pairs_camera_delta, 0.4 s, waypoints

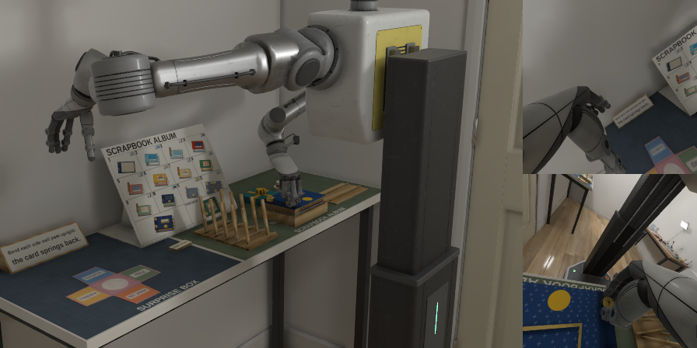R 88 82 2135, 0 95 30, 40 27 -87, 17, tips 16 35 134, 25 67 135, 6 68 135, -11 44 63. L -437 -55 1661, -1 96 29, 79 18 -59, 104, tips 9 10 133, 25 -112 135, 6 -113 135, -11 -113 131. Base. Camera 766, 0 -96 -29

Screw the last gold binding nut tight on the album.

R: position x=+1 y=+2 z=+1 rotation rx=-0.2 ry=+50.2 rz=+15.7 grip=-15 thumb thumb_x=+2 thumb_y=+19 thumb_z=-7 index index_x=-1 index_y=-7 index_z=-3 middle middle_x=+0 middle_y=-11 middle_z=-5 ring ring_x=+0 ring_y=+2 ring_z=-3 | L: position x=+0 y=+0 z=+0 | base forward=+0 left=+0 turn_left=+0.0
